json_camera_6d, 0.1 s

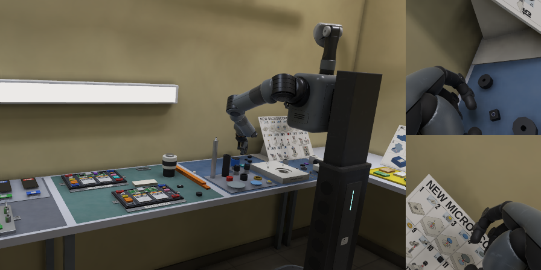R 572 -159 2201, -7 98 21, -71 -20 67, 16, tips 17 24 108, 26 69 109, 6 44 75, -13 40 67. L 250 121 2146, -8 98 21, -23 18 -96, 13, tips 18 -26 107, 26 -67 109, 6 -44 75, -13 -40 67. Base. Camera 588, 8 -97 -21
{"right": {"position": [0.572, -0.159, 2.201], "rotation": [-0.696, 0.100, -0.711, -0.714, -0.196, 0.672], "gripper": 0.016, "thumb": [0.017, 0.024, 0.108], "index": [0.026, 0.069, 0.109], "middle": [0.006, 0.044, 0.075], "ring": [-0.013, 0.040, 0.067]}, "left": {"position": [0.250, 0.121, 2.146], "rotation": [0.970, 0.120, -0.213, -0.232, 0.184, -0.955], "gripper": 0.013, "thumb": [0.018, -0.026, 0.107], "index": [0.026, -0.067, 0.109], "middle": [0.006, -0.044, 0.075], "ring": [-0.013, -0.040, 0.067]}, "base": [0.000, 0.000, 0.000]}

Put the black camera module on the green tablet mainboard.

{"right": {"position": [0.571, -0.159, 2.201], "rotation": [-0.696, 0.100, -0.711, -0.714, -0.197, 0.672], "gripper": 0.016, "thumb": [0.017, 0.024, 0.108], "index": [0.026, 0.069, 0.109], "middle": [0.006, 0.044, 0.075], "ring": [-0.013, 0.040, 0.067]}, "left": {"position": [0.255, 0.123, 2.156], "rotation": [0.969, 0.121, -0.216, -0.236, 0.189, -0.953], "gripper": 0.012, "thumb": [0.018, -0.026, 0.107], "index": [0.026, -0.067, 0.109], "middle": [0.006, -0.044, 0.075], "ring": [-0.013, -0.040, 0.067]}, "base": [0.000, 0.000, 0.000]}
